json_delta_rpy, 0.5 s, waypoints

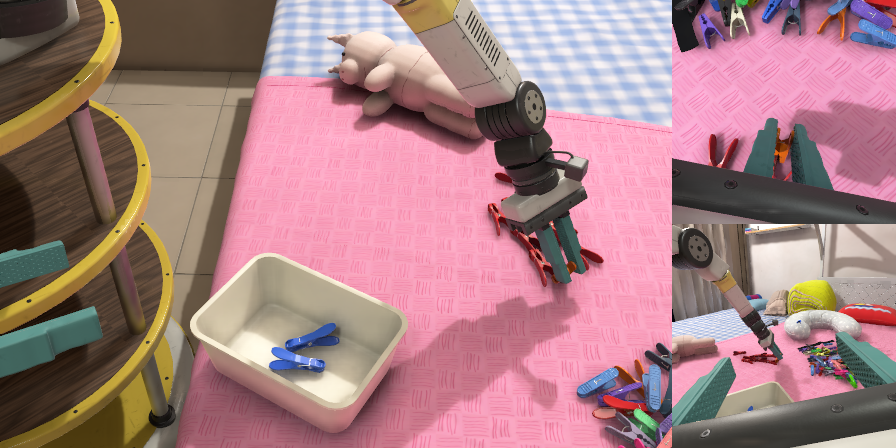R 516 -14 880, 23 97 -7, 95 -21 22, 110. L 645 642 547, 52 8 -85, -22 -95 -22, 17. Camera 952 -124 1298, -55 51 -66, 68 73 0

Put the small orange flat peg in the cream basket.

{"right": {"position": {"x": 0.1, "y": 0.1, "z": -0.1}, "rotation": {"roll": 0.0, "pitch": -0.1, "yaw": 0.0}}, "left": {"position": {"x": -0.3, "y": -2.6, "z": 1.6}, "rotation": {"roll": 0.0, "pitch": 0.0, "yaw": -0.1}, "grip": 0.09}}
